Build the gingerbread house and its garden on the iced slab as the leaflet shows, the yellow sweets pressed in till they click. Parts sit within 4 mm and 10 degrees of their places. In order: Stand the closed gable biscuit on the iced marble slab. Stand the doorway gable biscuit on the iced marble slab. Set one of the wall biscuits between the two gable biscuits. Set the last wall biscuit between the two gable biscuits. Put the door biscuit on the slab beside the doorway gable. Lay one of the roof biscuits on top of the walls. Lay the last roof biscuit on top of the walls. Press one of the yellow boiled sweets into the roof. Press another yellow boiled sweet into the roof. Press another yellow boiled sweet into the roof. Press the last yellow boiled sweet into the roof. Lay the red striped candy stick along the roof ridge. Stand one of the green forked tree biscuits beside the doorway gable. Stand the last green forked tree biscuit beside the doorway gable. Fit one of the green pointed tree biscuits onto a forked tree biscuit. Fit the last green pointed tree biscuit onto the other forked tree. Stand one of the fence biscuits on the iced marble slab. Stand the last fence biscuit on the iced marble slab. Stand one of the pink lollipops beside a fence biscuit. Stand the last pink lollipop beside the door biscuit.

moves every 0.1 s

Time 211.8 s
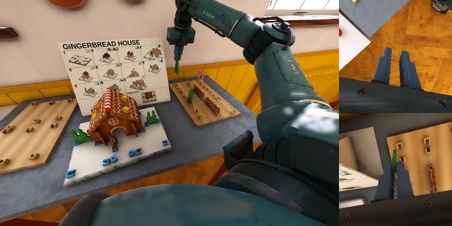C543 R507543399491596526594501533007e565518337 L376521244500600500580500440015e388500178 E468543

R485455484e484476496
R480460478e485477495
R476465473500499500500
R472473469
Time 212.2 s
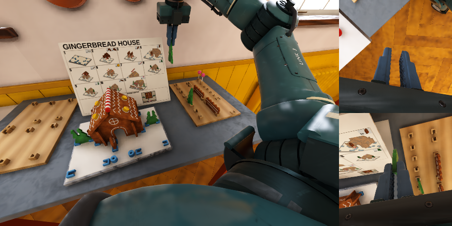C543 R498526388490596526594500534007e559509335 L376521244500600500580500440015e388500178 E468543

R469480465
R467487463
R466492463
R466498463e486490496
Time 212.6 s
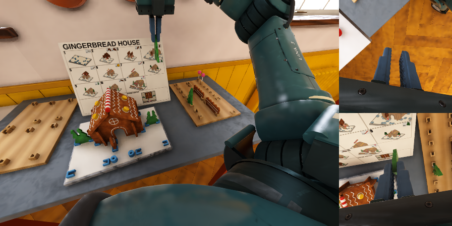C543 R486521374491596526594500534007e552504334 L376521244500600500580500440015e388500178 E468543

R466501462e487486493
R466503462e485487493
R466505462499499501500e481492495
R466506462e478494496
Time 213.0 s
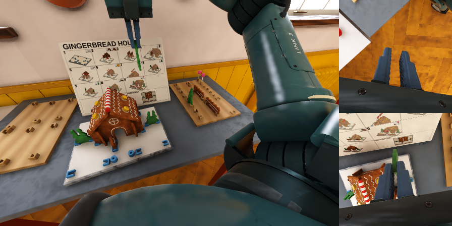C543 R469523354490596525594501534007e545499331 L375521244500600500580500440015e388500178 E468543

R466506462500499500500
R466506462
R465506462
R465507462
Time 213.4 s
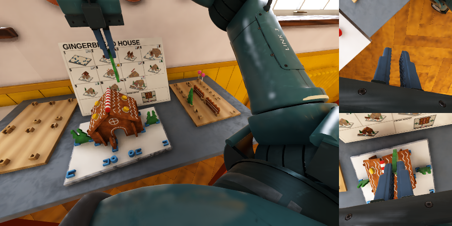C543 R454526337490596525594500535007e533496328 L376521244500600500580500440015e388500178 E468543

R466508462
R467510463
R467512464500499501500
R467515464
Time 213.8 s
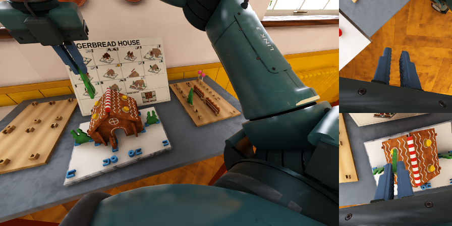C543 R440531320490596525593501536007e519495323 L376521244500600500580500440015e388500178 E468543

R468518465
R471524467
R474530471
R482533481
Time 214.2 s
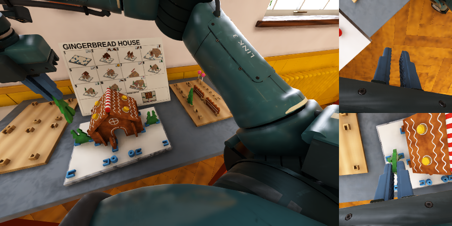C543 R428543307490596525593501536007e506498317 L376521244500600500580500440015e388500178 E468543

R490531489499499500500
R496519495
R499506499
hold
hold
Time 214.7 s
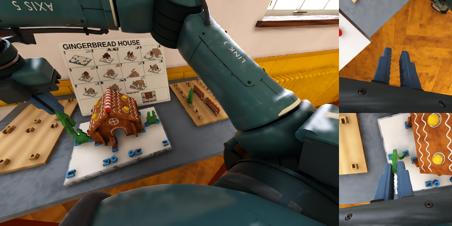C543 R426550305489596524593501537007e503502317 L376521244500600500580500440015e388500178 E468543

R500503501
R499506502501501500500
R499507501e499499498
R500508500
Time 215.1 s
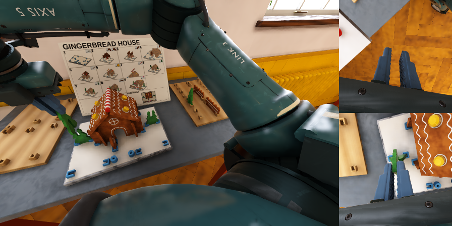C543 R426552305490596525593501536007e502502317 L375521244500600500580500440015e388500178 E468543

R500509500
R500510500
R500510500
R500510500
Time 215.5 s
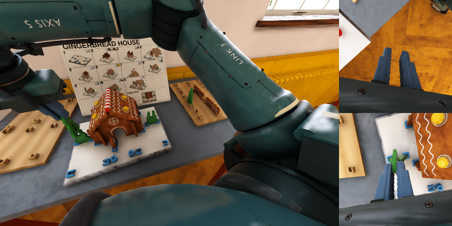C543 R426556305490596525593501536007e502503318 L376521244500600500580500440015e388500178 E468543

R500509500
R500508500
R500509500
R500511500
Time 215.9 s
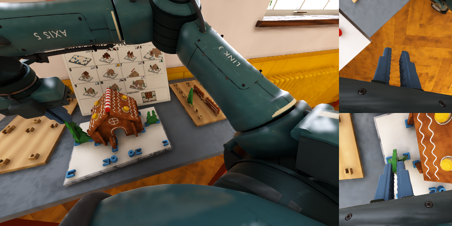C543 R426560305489596525593501536007e502505318 L376521244500600500580500440015e388500178 E468543

R500513500
R500514500
R500513500
R500511500
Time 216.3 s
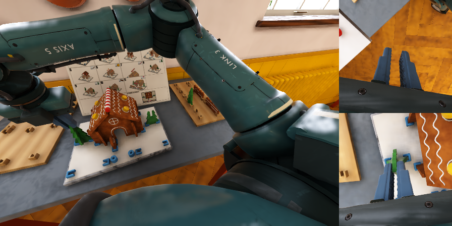C543 R426566305489596525593501536007e501507319 L376521244500600500580500440015e388500178 E468543

R500509500
R500507501
hold
R500501500
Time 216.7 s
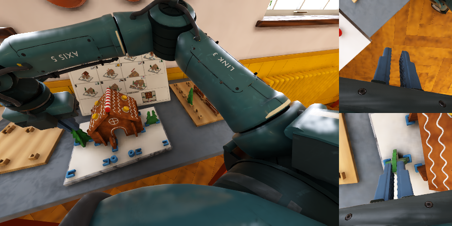C543 R426568305489596525593501536007e501509320 L376521244500600500580500440015e388500178 E468543

hold
hold
R500501500500500500512
hold
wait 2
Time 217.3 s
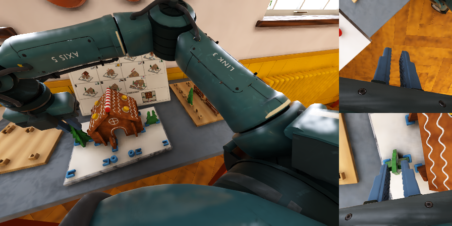C543 R426569305489596525593501536019e501509320 L376521244500600500580500440015e388500178 E468543

hold
hold
R501490498
R502480496
R504472496
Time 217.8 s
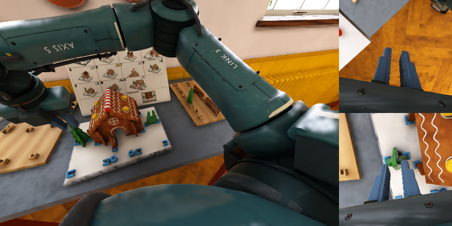C543 R426563304489596525593501536019e502507319 L376521244500600500580500440015e388500178 E468543

R507468499
R516466508499500499500
R527469515498500499500
R536478521497500499500
